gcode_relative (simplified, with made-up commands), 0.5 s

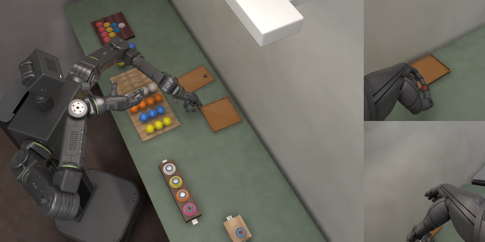R 346 113 585, 2 96 -28, 100 -3 -4, 81, tips 13 -10 103, 18 89 104, 3 90 105, -11 90 102, -24 88 86. L 477 407 71, 24 -30 -92, -77 -64 0, 7, tips 15 -25 90, 16 -51 92, 5 -37 56, -8 -34 50, -18 -34 45. Base. Camera 844 -605 1729, -21 48 -85, 94 34 -3

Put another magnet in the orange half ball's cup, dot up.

T2 G91 G1 X21.2 Y-98.0 Z-2.0 A0.1 B-0.1 C-19.5 S0.0
